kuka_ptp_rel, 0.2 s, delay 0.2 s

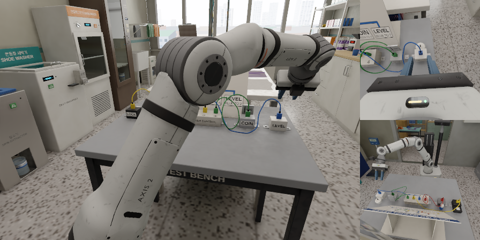R joints 50 28 67 36 54 -56, 600 -477 162, 70 -9 -71, -13 -99 0, 36. Torso joints 215. Camera -117 -192 373, 91 13 -40, 12 -99 -3

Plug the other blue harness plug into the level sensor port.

PTP_REL {A1 1.86, A2 -2.93, A3 1.54, A4 0.35, A5 2.23, A6 -0.80}
